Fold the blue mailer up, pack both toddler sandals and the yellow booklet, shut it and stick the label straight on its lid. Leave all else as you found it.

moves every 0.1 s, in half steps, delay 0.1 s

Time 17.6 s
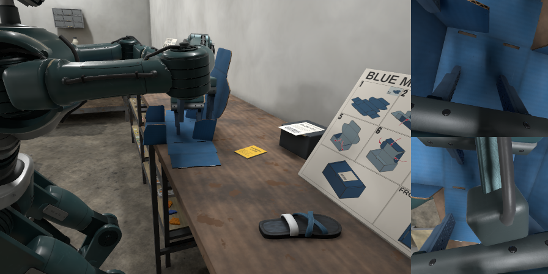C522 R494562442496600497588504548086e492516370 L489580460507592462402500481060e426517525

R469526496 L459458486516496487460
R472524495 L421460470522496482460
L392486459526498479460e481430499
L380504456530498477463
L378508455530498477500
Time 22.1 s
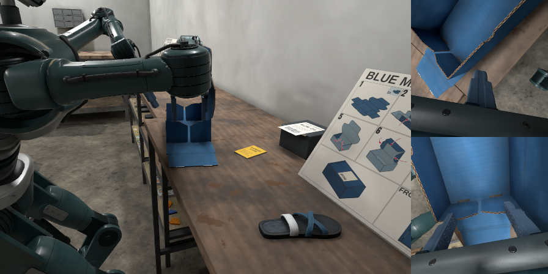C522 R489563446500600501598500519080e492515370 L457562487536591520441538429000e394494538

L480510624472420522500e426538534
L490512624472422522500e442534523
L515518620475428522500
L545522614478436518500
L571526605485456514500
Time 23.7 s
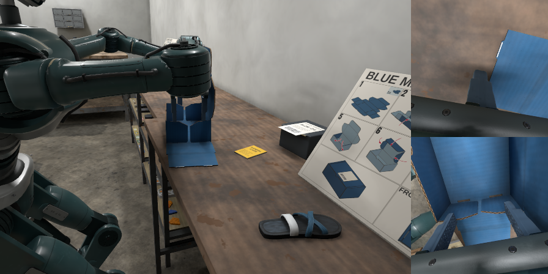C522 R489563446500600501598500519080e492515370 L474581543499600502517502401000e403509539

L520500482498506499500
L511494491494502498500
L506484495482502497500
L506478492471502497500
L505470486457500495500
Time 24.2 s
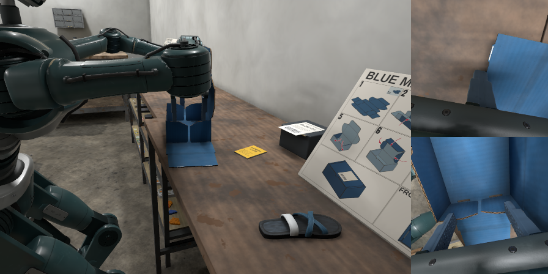C522 R489563445500600500598500519080e492515370 L477580541500600496514496401000e404510539

L505462479446500494540
L508456467438500491540e503520502
L510458454435500492540e508522498
L511480442444502493540
L512502440455502495540
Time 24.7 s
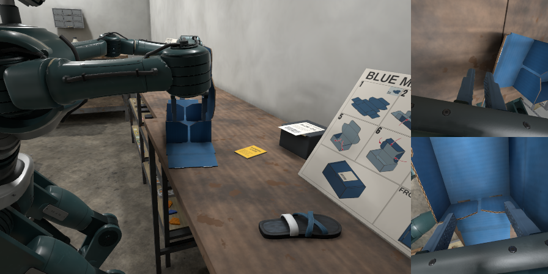C522 R489563445500600500598500518080e492515370 L478568534508583445511444418026e403517540

L512510447468502497540
L511496459480500498540
L512480462487500498540
L514464459489500498532
L518456446488500499500
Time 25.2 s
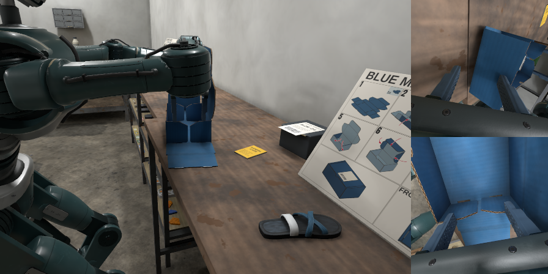C522 R489563445500600500598500518080e492515370 L480566523509568428509427432067e404521540

L520456436486498500500
L520470429482498497500e501520503
L517484429481500496500e498532499
L513504439488500499500e501522498
L509516448499500502500e504508498
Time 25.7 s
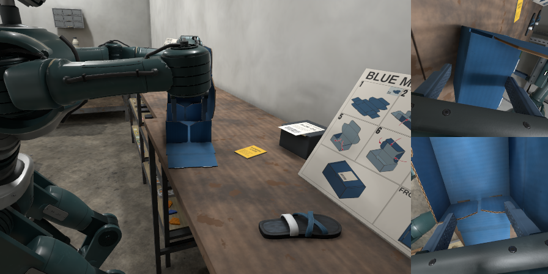C522 R489563445500600500598500518080e492515370 L484557504511557418507418444090e404524540

L509520452e507504497
L507520454504500501492e504498498
L506520467522500503500
L504524483543500505487
L503526492554500506500
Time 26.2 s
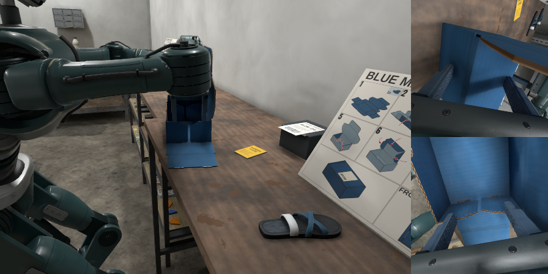C522 R490563445500600500598500518080e492515370 L486561493510567426509425434078e406520539

L503528495555500504493
L506528499557496498500
L509528501560492490492e513448485
L512524504560492480500e511446484
L514524507559494475493
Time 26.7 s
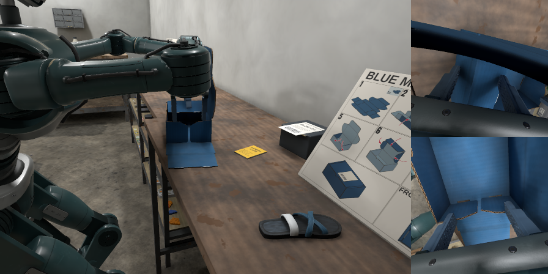C522 R490563445500600500598500518080e492515370 L487568492512593466512465407061e410510536

L514526512554494471500
L514526512546498469490
L513522514533500469500
L511518515521502473485
L506514516510502482500e492502504
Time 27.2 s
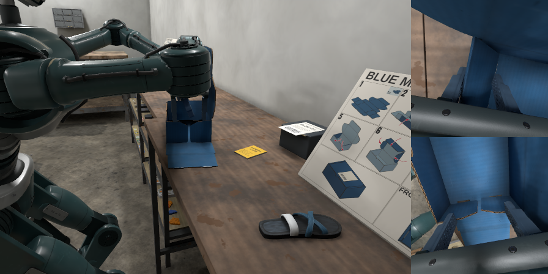C522 R490563445500600500598500518080e492515370 L490573495538592511513507401044e412501532

L501514513502500494490
L499512516500498500490
L499510519501498503490
L499508516501498503490
L500506510502498501491
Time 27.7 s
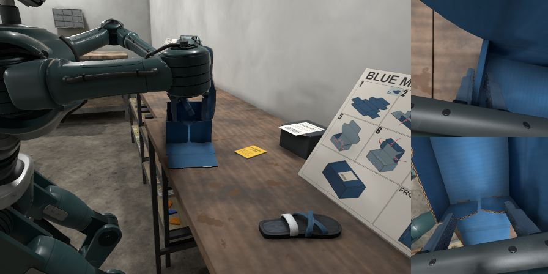C522 R489563445500600500598500519080e492515370 L490573499546588515513510401015e408502534

hold
hold
hold
L501516506
L502526504
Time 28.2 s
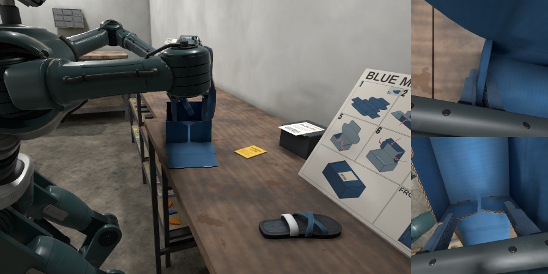C522 R489563445500600500598500519080e492515370 L490573499546588512512507401011e408502535

L502534504
L502544504
L501554506
L501564506508498503500
L499572504
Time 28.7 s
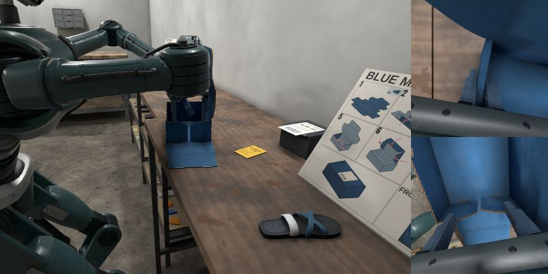C522 R489563445500600501598499519080e492515370 L490574499546588511512507401011e408503535

R508506503499500502500 L506506502499500502503
hold
hold
hold
R498508499
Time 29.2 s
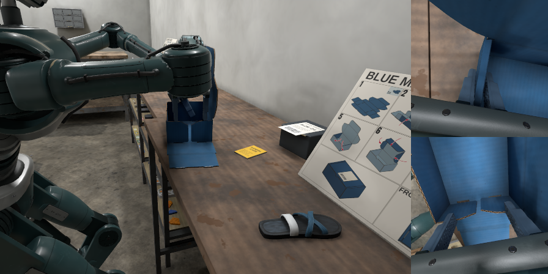C522 R490563446500600500598500519080e492515370 L491574499546588509511505401014e407504536

L503500502503500499495
R498516499 L505500503506500499500
R498526499 L505500503507498497500
R500530500 L505506503
L505510503506500499500
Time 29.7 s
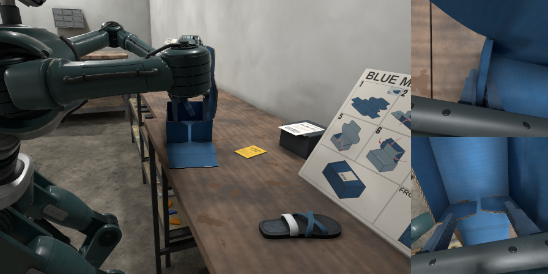C522 R490563445500600500598500518081e492515370 L491574499546588511512507401011e408503535

L505516503
R498530499 L505522503506498499496
L505532503506498499509e511502495
L505540503e513508495
L502540504
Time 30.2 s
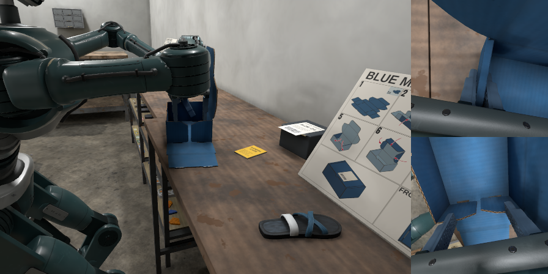C522 R490563445500600501598500518080e492515370 L491575499547587511512506401012e409504535

L501538503505498503507
hold
hold
L501538503505500503500
hold
hold
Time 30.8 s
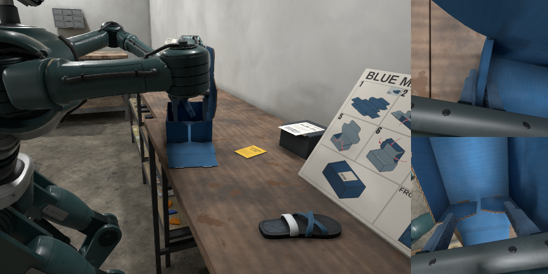C522 R490563445500600501598500518080e492515370 L491575499548587511511507401011e408504535

L501540503505498503500
L501542503
L501544503
hold
L501546503
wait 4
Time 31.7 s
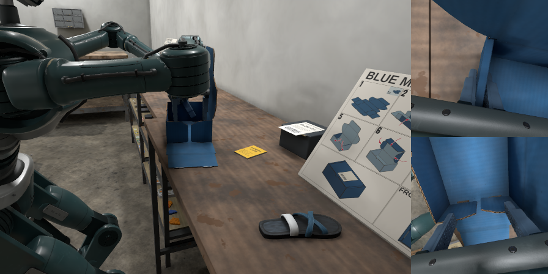C522 R490563445500600501598500518080e492516370 L492575499548587511511507401011e408504535

hold
hold
hold
hold
hold
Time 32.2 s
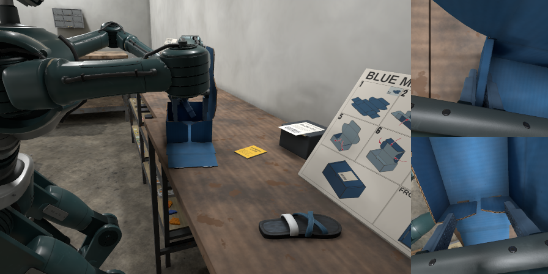C522 R490563445500600501598500518080e492516370 L492575499548587511511507401011e408504535

hold
L502536501497500505500
L503530499489500502500
R500530500 L503532499492500504500
L502530501
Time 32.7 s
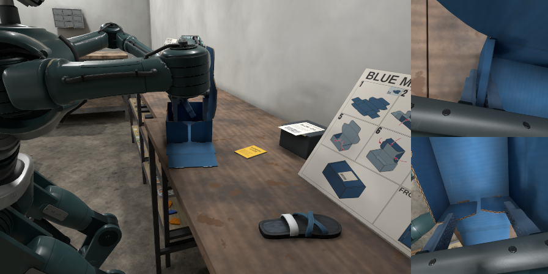C522 R490563445500600501598500518080e492515370 L492577499548587506511501401010e407506536

L502528501
hold
hold
R503504502500500500500 L503504502
L503504502500500500500
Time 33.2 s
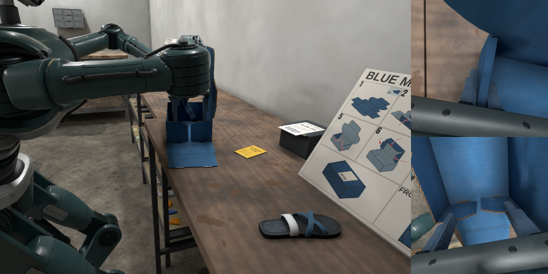C522 R490563445500600501598500518080e492515370 L492577499547588507511501401010e408506536

R503504502
hold
hold
R500520500 L502506501
R500530500499500502485 L502508501
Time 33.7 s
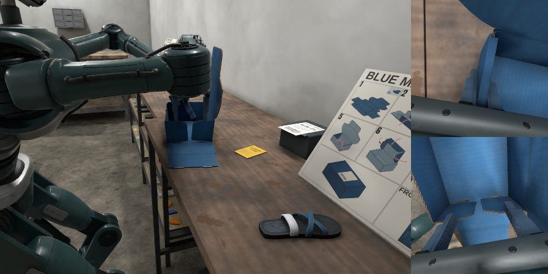C522 R491563446501600501598499518080e492515370 L492577499546588506511501401009e408506536

R500534500499500502500 L502512501
L502516501
R501530498 L502524501
R501530498 L500534500
L500544500500500500500
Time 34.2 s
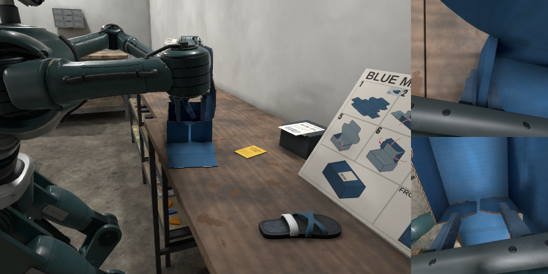C522 R491563446501600501598499518066e492516371 L492577499547588506512501401010e408506536

L500550500
hold
L499548502
hold
hold
L502550501
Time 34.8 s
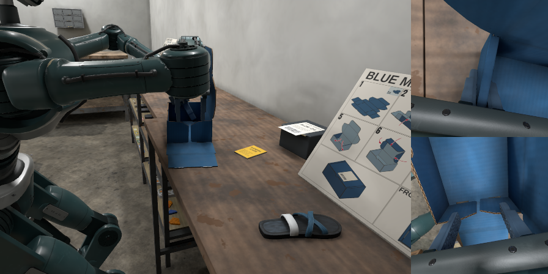C522 R491563446501600501598499518066e492516370 L492578499546589506512501401010e408507536

L501552498501502498528
L501554498
hold
hold
hold
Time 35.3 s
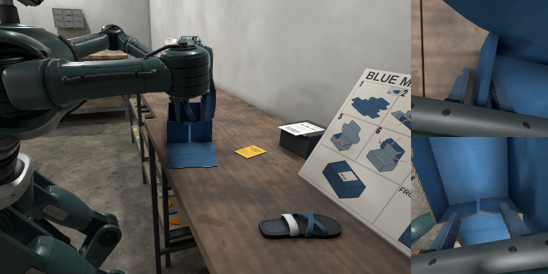C522 R490563446501600501598499518066e492516370 L491578499545589505510500401037e408507536

hold
L504552505513500495500
L504554508521500495500
L504554505516500494500
L503554502
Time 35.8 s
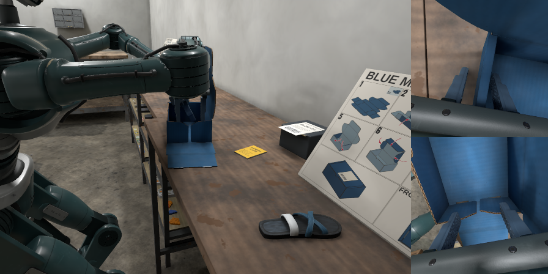C522 R490563446501600501598499518066e492516370 L491578499544589511509508401038e410506535

R506506502499500502500 L506506502497500501500
hold
R505506503
hold
L502508501501498496500
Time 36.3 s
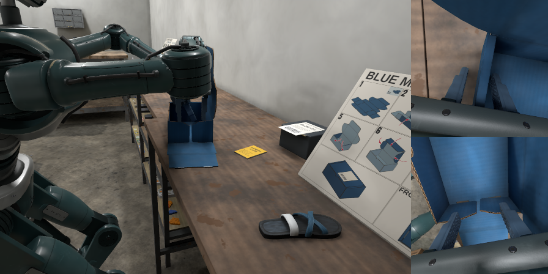C522 R491563446501600501598499518066e492516371 L492578499543590510508507401038e410506535

hold
hold
R501502503 L499516502
R499496504500500500460 L499522502
R495482504500500500460 L499522502
R493472495500506500460
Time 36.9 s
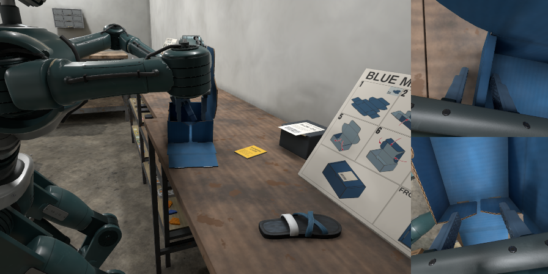C522 R491563446501600501598499518061e492515371 L492578499543590510509507401038e410506535

R499482463500534500460
R507500427500564500460
R510508415500582500466
R509508421500586500500e494496418
R508506425497588501500
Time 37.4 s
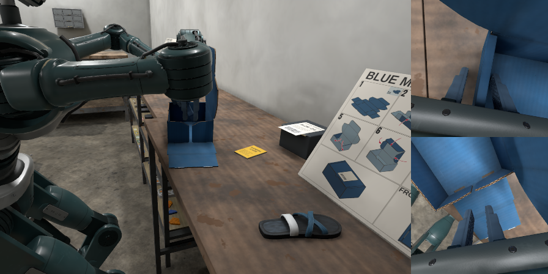C522 R491559433501600501597499477016e492514359 L492578499542590510509507401038e410506535

R507506427497590501500
R507506427497592501500
R509508424499590502500
R509518416500590500500
R507536415498584499500e466510418
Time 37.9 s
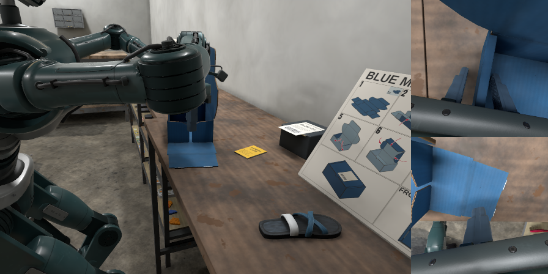C522 R493561410501600500541499409000e487515334 L492578499542590509509506401038e410506535

R507574437497554501500
R505604465499520502500
R501596484
R501564496
R502532501
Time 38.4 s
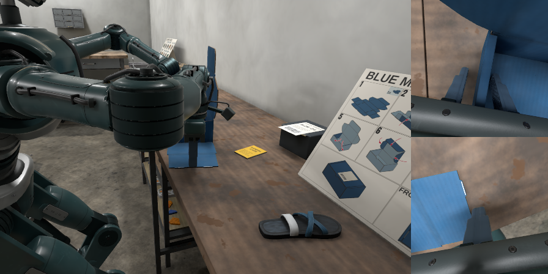C522 R494581398500600499509499400000e483523325 L492578499542590510509506401038e410506535

hold
hold
R501512513
R500510522
R501506523502498501500
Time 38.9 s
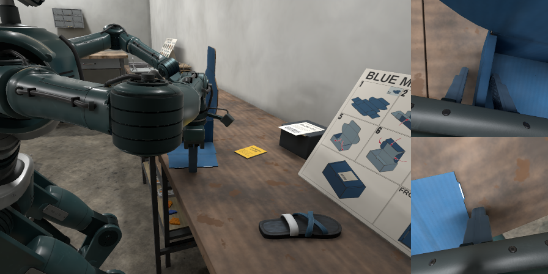C522 R494582399501600498509498400000e483523326 L492578499542590510509507401038e410506535

R501500520507498500500
R501492513518500503500
R502480508531500504500
R500468514545498505500
R499458523557498505540
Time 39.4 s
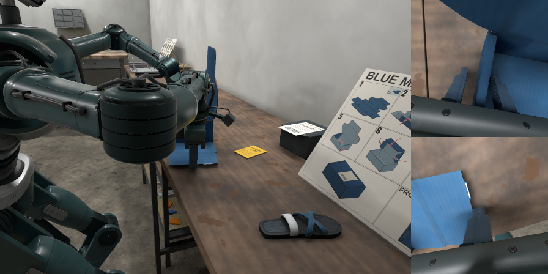C522 R494579401499599514509514401000e481524322 L492578499542590510509506401038e410506535

R497452537564500505540
R496454548564500505540
R495476557557500505540
R495500560547500506540e488514489
R497510554531500504540e505508506
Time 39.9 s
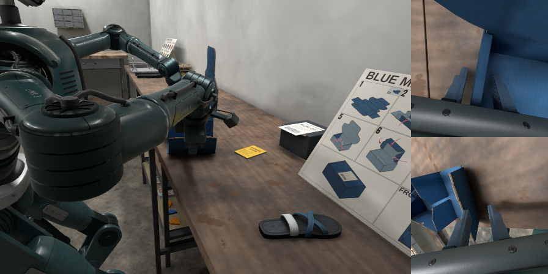C522 R493570412494575565507566425038e468527306 L492578500543590509508506401038e410506535

R503496546519500501540
R503476541514500500540
R505464542512500501534
R504456554512500501500
R502456567513500502500
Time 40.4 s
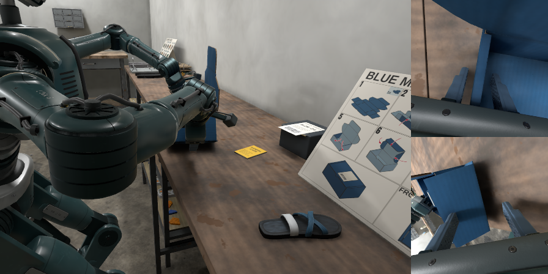C522 R493563424493565576506576435083e473527311 L492578500542590510509506401038e410506535

R502468574516500501500
R502484574519500501500 L500520500
R501502566
R500516553
R498520549497500501500
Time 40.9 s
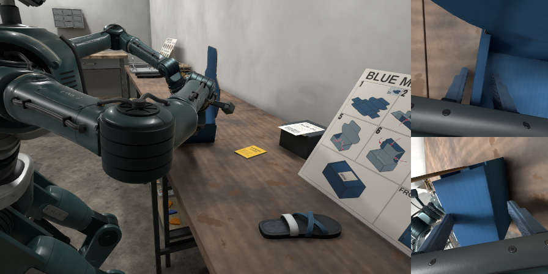C522 R493559442492556582506583444090e481530323 L492578499542590510509506401038e410506535

R497520547493500500492
R499520533475500497500e530474555
R500524517456500497487e532456566
R502526511446500494500e533450579
R503528507444502493492e527450587
